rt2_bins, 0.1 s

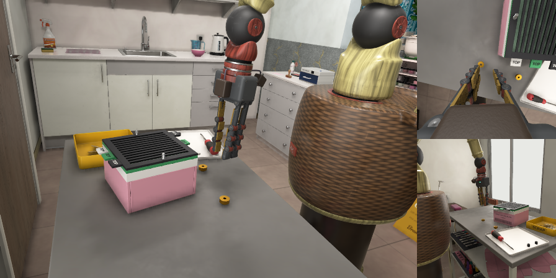R 439 190 150, 8 4 -100, 64 -77 2, 34. Camera 509 848 434, -4 -93 -37, -100 2 7

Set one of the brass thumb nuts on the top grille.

0 125 131 118 128 130 132 190
